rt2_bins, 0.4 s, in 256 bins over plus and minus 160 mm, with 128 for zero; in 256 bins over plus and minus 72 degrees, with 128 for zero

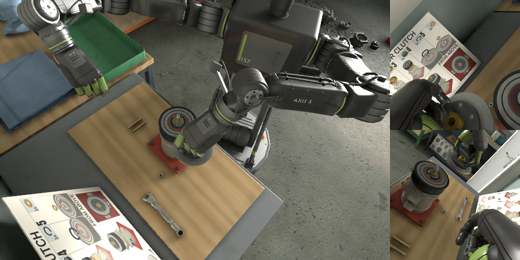R 479 -399 230, -1 2 -100, 38 93 1, 13, tips 17 27 106, 17 67 107, 6 43 74, -10 40 66, -22 39 60. L 525 -84 217, 0 0 -100, -77 64 0, 9, tips 18 -31 107, 17 -67 108, 6 -45 63, -10 -42 56, -22 -42 51. Camera 811 -13 799, -49 -13 -86, -37 93 7

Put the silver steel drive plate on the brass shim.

0 128 128 128 128 128 128 219 128 128 128 128 128 128 128 128 128 128 128 128 128 128 128 100 109 135 128 128 128 255 128 128 128 128 128 128 128 128 128 128 128 128 128 128 128
